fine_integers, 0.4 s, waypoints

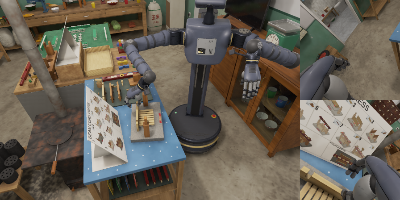R 558 -416 149, -4 -1 -100, 22 -98 0, 34, tips 15 22 124, 24 72 126, 6 71 125, -10 41 66, -21 39 60. L 524 187 296, 0 0 -100, -100 2 0, 96, tips 15 12 123, 21 -106 124, 4 -106 125, -13 -107 122, -28 -104 102. Base. Camera 1408 -115 957, -74 -17 -65, -18 98 -5
55834,-41633,14892,31155,3434,-585,3448,1476,2202,12430,2416,7160,12562,637,7139,12522,-979,4057,6576,-2144,3882,5980,52443,18661,29635,21984,-22416,-18,9600,1511,1198,12309,2107,-10568,12423,400,-10622,12529,-1252,-10687,12155,-2812,-10439,10221,0,0,0

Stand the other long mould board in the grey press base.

58234,-38134,14892,31031,4317,-604,3441,1484,2189,12428,2412,7195,12559,634,7117,12520,-985,4067,6479,-2163,3878,5954,52553,18071,29635,21981,-22426,-16,9600,1511,1198,12309,2107,-10568,12423,400,-10622,12529,-1252,-10687,12155,-2812,-10439,10221,1,0,-647
